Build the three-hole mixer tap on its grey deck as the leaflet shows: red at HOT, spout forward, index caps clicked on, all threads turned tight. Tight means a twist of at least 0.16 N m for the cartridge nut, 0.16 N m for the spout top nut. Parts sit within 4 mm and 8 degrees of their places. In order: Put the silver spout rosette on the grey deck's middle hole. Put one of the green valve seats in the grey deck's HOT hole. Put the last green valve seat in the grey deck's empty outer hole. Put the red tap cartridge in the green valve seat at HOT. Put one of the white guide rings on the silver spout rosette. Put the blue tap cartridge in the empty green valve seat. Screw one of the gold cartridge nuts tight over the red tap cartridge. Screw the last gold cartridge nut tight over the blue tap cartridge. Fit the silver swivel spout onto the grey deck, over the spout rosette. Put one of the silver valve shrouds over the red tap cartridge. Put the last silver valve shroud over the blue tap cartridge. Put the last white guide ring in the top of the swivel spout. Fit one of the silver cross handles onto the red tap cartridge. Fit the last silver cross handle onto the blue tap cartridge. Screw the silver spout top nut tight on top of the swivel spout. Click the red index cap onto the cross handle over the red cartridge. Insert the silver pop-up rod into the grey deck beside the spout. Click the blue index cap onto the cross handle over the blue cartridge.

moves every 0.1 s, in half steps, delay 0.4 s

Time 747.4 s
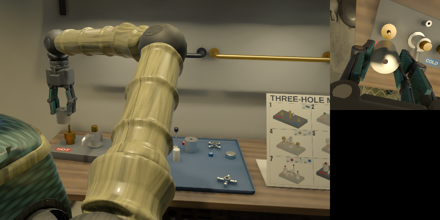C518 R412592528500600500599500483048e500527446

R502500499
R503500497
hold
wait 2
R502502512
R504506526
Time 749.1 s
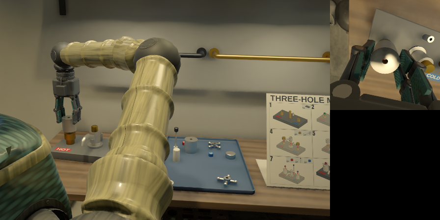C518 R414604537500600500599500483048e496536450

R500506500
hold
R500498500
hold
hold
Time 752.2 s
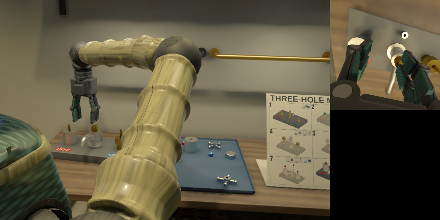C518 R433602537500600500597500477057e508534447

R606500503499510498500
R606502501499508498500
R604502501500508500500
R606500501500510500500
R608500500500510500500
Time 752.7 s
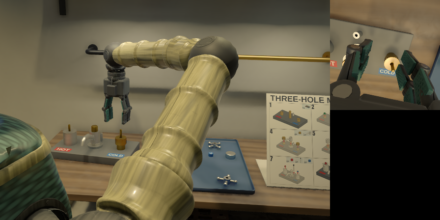C518 R462602538500600500595501468057e529533440

R606500501499510498500
R604502503499510498500
R602500504500508500503
R606500501500508500500
R601500500500510500500
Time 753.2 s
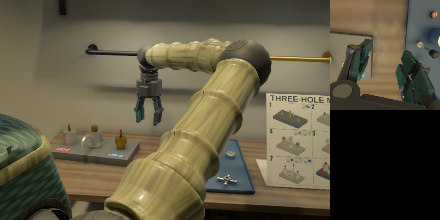C518 R491602538500600501592501460057e545534432

R593502501499508498500
R572502501499506498500
R547498501500504500500
R523498501
R509498501
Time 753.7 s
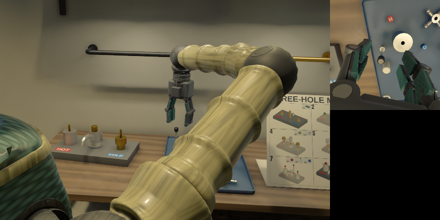C518 R519603538499600500588501452060e557536425

hold
hold
hold
hold
hold
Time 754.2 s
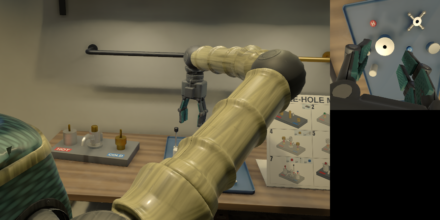C518 R529603539499600500587501450060e561538423

R496500501
hold
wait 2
R499508498
R499520498
R501538497
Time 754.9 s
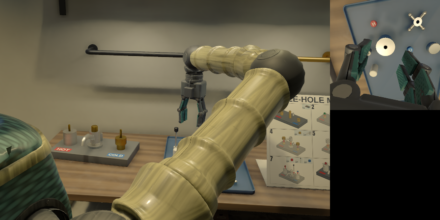C518 R528603539500600500587500450060e560538423

R502548499
R500554500
R497554499
R498548501
R500540500
R500526500
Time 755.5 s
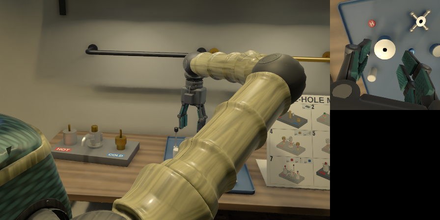C518 R529610538500600500587500450060e562541424

R498512501
R497502499
hold
hold
R500500500500500500460
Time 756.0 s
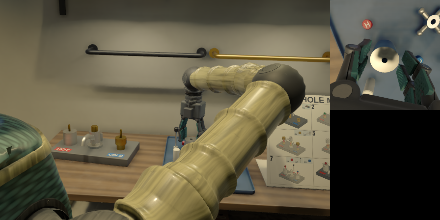C518 R529622539500600500587500450060e563546425

R500500500500502500460
R500500500500500500460
R500500500499500498490
R498496501499500498490
R498486501500500500490
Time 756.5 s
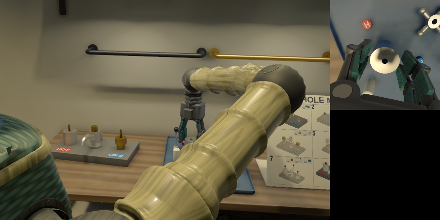C518 R529623538500600500587500450050e563546425

R499470498
R499448498
R497430499
R495422497
R494418496
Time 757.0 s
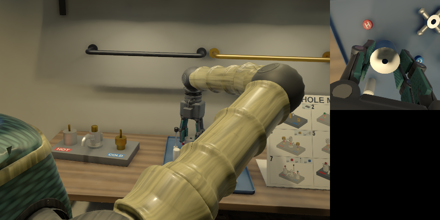C518 R529621539500600500587500450048e562546425

R493418492
R491418491
R484416484
R475418475
R461432458
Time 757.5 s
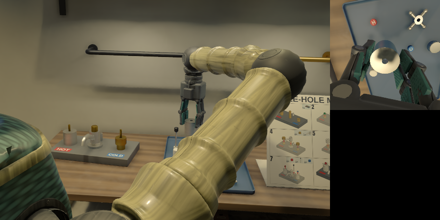C518 R528602538500600500587500450048e561537423

R446450446e511468471
R426480442
R410508445
R400520457
R394522472
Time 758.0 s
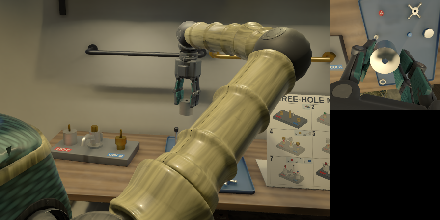C518 R521581530500600500587500450048e560526418

R392524485
R387526491
R389524497
R392522500
R398520502
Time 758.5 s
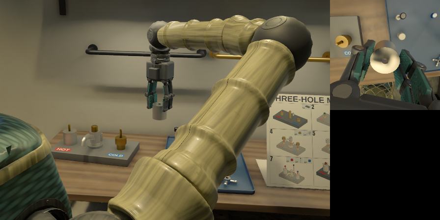C518 R495584519500600500587500450048e558521416

R409518505
R432512504
R458508501
R482502502
hold
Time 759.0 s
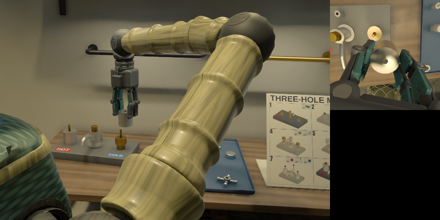C518 R466590519500600500587499450048e543520426

hold
hold
hold
hold
R504498499
R506498498
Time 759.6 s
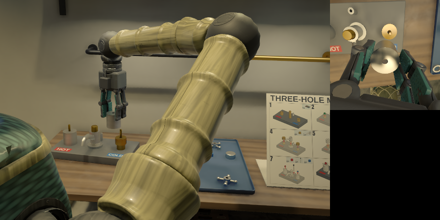C518 R458592519500600500587500450048e537520430

Re506506500
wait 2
R503502509
R511508522
R518518536
R520526540
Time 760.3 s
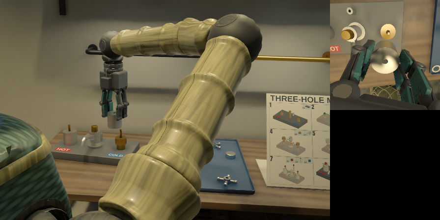C518 R459592519500600500587500450048e538521430

R513538527
R505546509
R500548500
R499542498
R500528500
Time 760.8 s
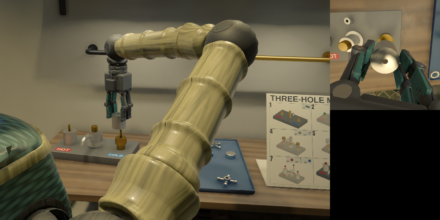C518 R463595526500600499587500450048e537525433

R499518498
R499510498
R498508501
R498504501
hold
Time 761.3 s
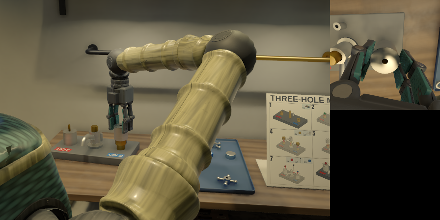C518 R464607527500600500587500450048e537529435

hold
hold
R500500500
hold
R498500501
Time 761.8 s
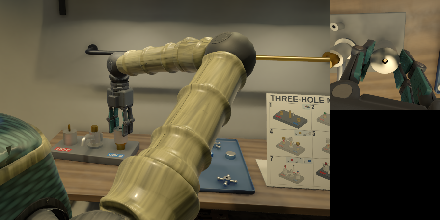C518 R463609527500600500587500450048e537530435

hold
hold
hold
R499508498
R499518498
R500528500
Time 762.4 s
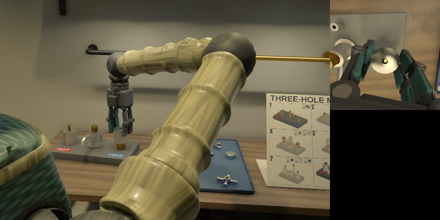C518 R463609527500600500587500450048e537530435

R500530500
R500524500
R500514500
R500506500
hold
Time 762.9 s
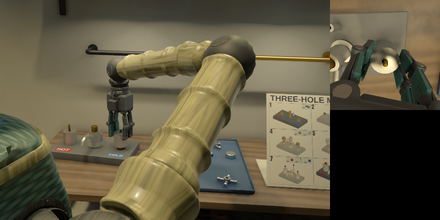C518 R463614527500600500587500450048e537532436

hold
R499502498500500500510
hold
R500502500
hold
R500494500
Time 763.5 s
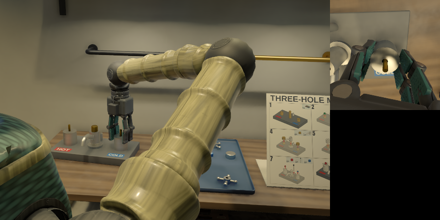C518 R463616527500600500587500450048e538534437

R500482500
R501464497
R504446494
R512436485500496500496
R523436473500494500500
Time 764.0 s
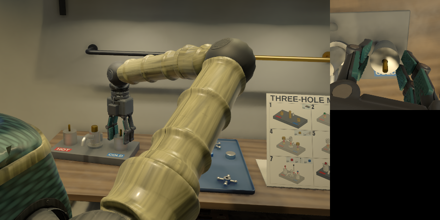C518 R463616527500600500587500450058e538534436

R537452458500490500495
R549472446500488500500
R555496437498486501495
R558514434497484499500
R561528431497484499496e573512448
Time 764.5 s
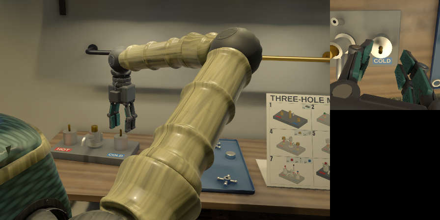C518 R466603524500600500588500452054e541527432

R563536431498486501500e575520448
R563542431500486500495e572520444
R561544431500484500500e568520444
R560542432497484499495e563522443
R561542431497486499500e561524442
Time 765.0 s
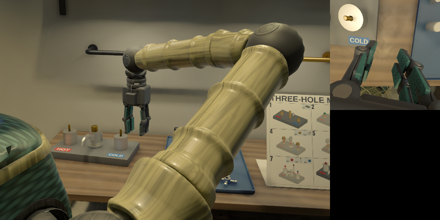C518 R481602507500600500593500465039e559525418

R557544437498486501497
R549542444500486500500
R535538459
R518530479497496499500
R506520494
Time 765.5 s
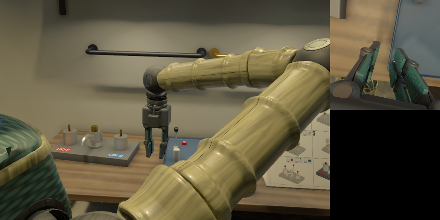C518 R498614488500600500598500478029e577531402

R500510500
hold
hold
hold
hold
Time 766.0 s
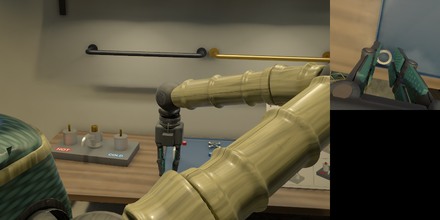C518 R506623479500600500599500485026e585536394

R498498501
hold
R498498501
hold
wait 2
R503510501500500500482
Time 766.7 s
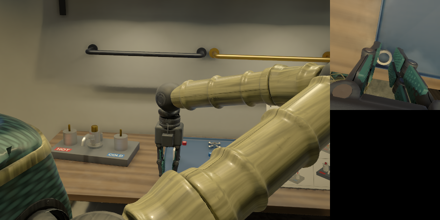C518 R506623479500600499599500485026e585536394

R504520501500500500481
R503522501
R500520500
R498516501
R500512500
R500510500
R500510500
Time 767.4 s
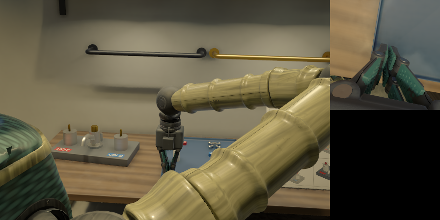C518 R507627479500600500599500485004e585537395

R504506501
R511506501
R517506501
R520506502
R518506503
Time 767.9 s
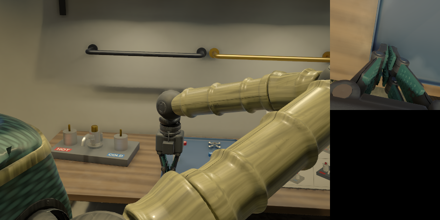C518 R507630479500600500599500485003e585538396

R514506504
R509506501
hold
hold
hold
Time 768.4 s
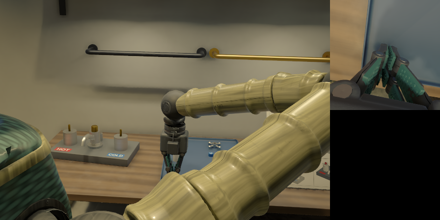C518 R510630480500600499599500485003e587539394

R502502499
R502498499
R500492500
R498488501502500499505
R498484501
R498480501500500500539e504500494
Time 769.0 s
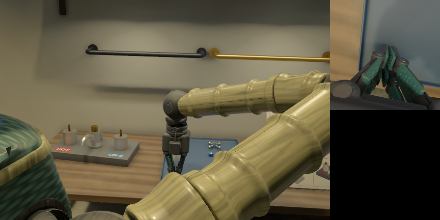C518 R512630480500600499599500485003e587539393

R496476501
R496478499
hold
R497496499
R500500500
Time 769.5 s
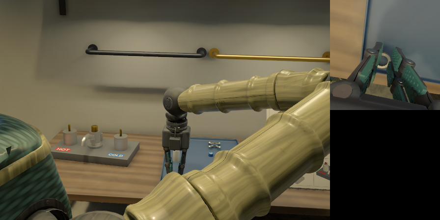C518 R512626480500600500599500485031e587538392

hold
R500500500
R500508500
R502518499
R500528500
R500530500
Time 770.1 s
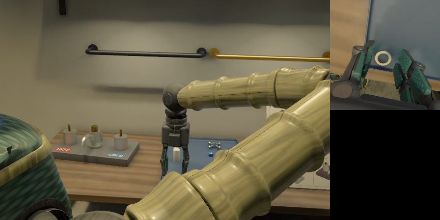C518 R511623480500600500599500485046e587537392

R498524501
R500512500
hold
hold
hold
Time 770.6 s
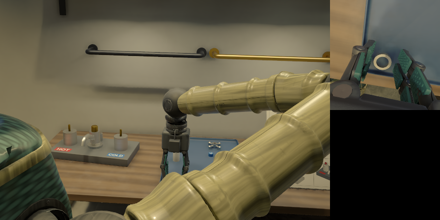C518 R511629480500600500599500485046e587539393

R498500501500500500460
R498500501500500500460
R498500501500500500460
R499500498500500500490
R499492498500500500490
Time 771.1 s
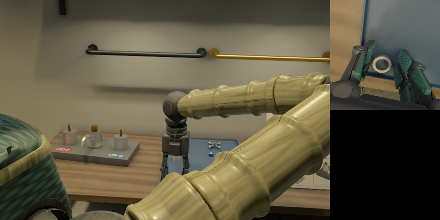C518 R511630480500600500599500485046e587540393

R498480501500500500490
R488464508
R470448518
R451444529
R435454538
